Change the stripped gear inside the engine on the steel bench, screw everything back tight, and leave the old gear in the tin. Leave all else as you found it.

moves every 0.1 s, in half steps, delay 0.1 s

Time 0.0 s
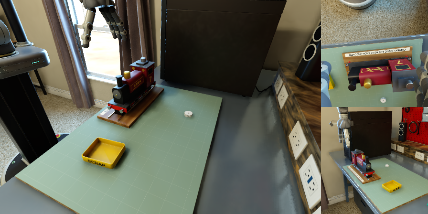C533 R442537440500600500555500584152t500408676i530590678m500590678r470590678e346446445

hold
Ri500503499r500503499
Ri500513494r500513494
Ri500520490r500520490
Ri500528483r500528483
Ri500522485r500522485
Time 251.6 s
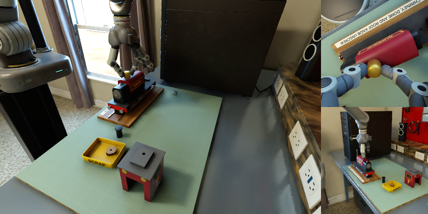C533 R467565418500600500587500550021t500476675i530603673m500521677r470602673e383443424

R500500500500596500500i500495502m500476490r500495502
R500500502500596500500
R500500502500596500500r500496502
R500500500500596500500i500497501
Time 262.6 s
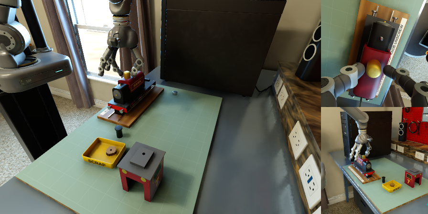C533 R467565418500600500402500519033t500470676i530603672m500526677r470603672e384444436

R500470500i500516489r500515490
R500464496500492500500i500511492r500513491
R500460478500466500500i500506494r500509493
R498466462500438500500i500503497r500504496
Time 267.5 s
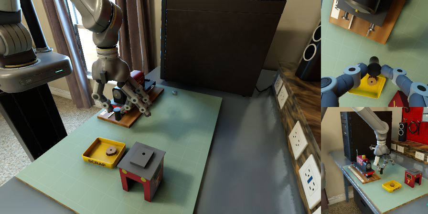C533 R464577375501600499600499502022t500476675i530608669m500521678r470610669e393448411

R495424550500398502500i500492505m500492497r500493504
R497430550500400502500i500492504r500494503
R497436550500400502500t500506498m500490497r500495502
R497442548500400502500t500507498i500496502m500489496r500496502
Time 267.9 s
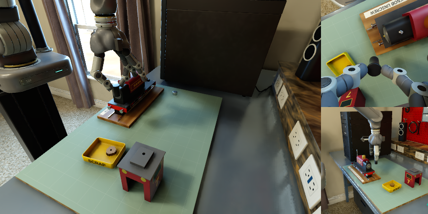C533 R463560386501600499569500573023t500475675i530599674m500521678r470601674e380443416

R495448548500400502500t500508498i500497501m500487496r500496502
R495452548500400502500
R497456550500402502500m500488496r500497501
R499476548500406502500t500507498m500489496
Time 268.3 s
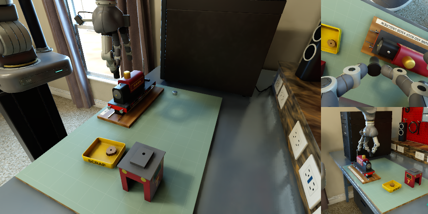C533 R462548397501600499498501600022t500476675i530594676m500521678r470596676e373440420

R498502542502414502500t500506498m500490497
R498526526502446502500m500492497
R498536508500482500500t500505498
R500526500i500501500m500493498r500501500
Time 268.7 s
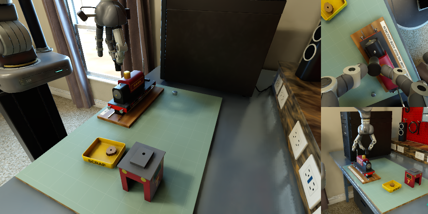C533 R461547406500600500441500581022t500476676i530594676m500521678r470594676e371440422

R500510500r500502499
Rt500506498m500491497r500501499
Rm500490496
Rr500499500
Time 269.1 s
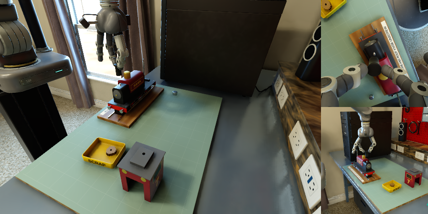C533 R461551406500600500441500580023t500476675i530595676m500522678r470595676e372440422

R500512500m500490497
R500528500t500507498m500488496
R500534500t500508498i500499500m500487496
R500532500
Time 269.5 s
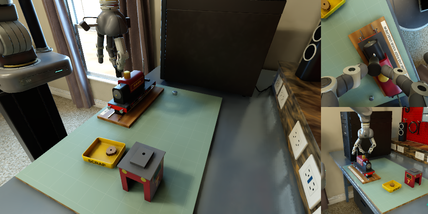C533 R461554406500600500441500581022t500476675i530595676m500521678r470595676e374441421

R498526500m500488496
R500518500
R500508500t500506498m500491497
R500504500t500505498m500492497
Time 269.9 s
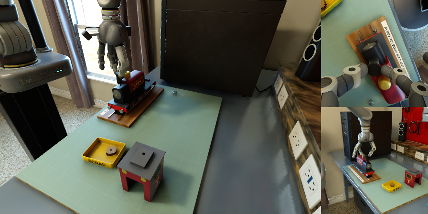C533 R461560406500600500441500581022t500476676i530594676m500521678r470595676e376441420

R500502500i500501500m500493498
Ri500502499r500501500
Rm500492497
R498500500m500491497
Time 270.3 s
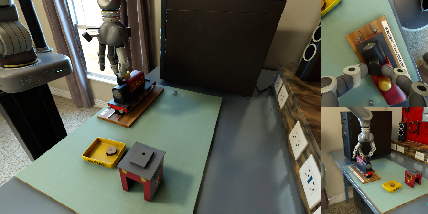C533 R461560406500600500441500581023t500476675i530595676m500522678r470595676e377441420

Ri500499500r500499500
R500502498t500506498m500490497
Ri500499501
hold
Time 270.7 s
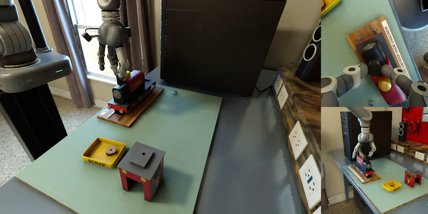C533 R461560406500600500441500581023t500476675i530595676m500522678r470595676e377441420

R500500502
hold
R500500500
hold
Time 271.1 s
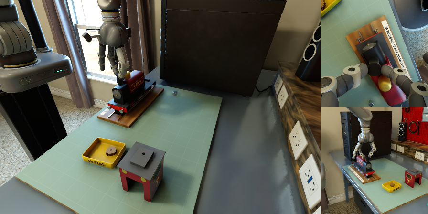C533 R461561406500600500441500581023t500476675i530595676m500522678r470595676e377441420

hold
R500502500
R500504500
R500504500500514500500
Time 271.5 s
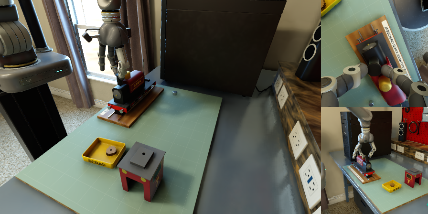C533 R461561406500600500441500581023t500476675i530595676m500522678r470595676e377441419

R500504500500532500500
R500502502500558500500
R500500500500582500500
R500500500500594500500m500492497r500500501
